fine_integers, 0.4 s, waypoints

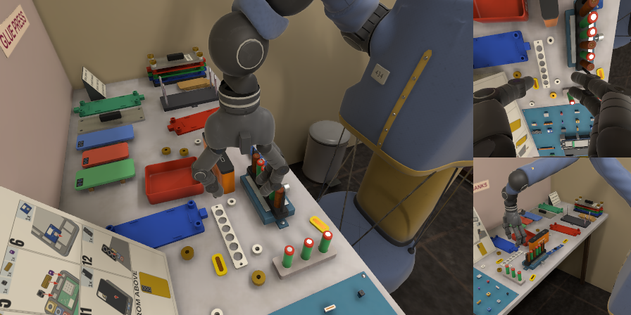R 712 194 145, 0 0 -100, -98 21 0, 66, tips 0 -45 172, 15 43 174, -15 43 174. Camera 842 524 530, -26 -70 -66, -93 37 -2
71209,19420,14518,-19752,24348,11,6560,0,-4471,17245,1517,4340,17353,-1517,4339,17356

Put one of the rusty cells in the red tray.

63337,19603,14486,-17581,26026,69,6599,0,-4492,17256,1517,4332,17362,-1517,4331,17365
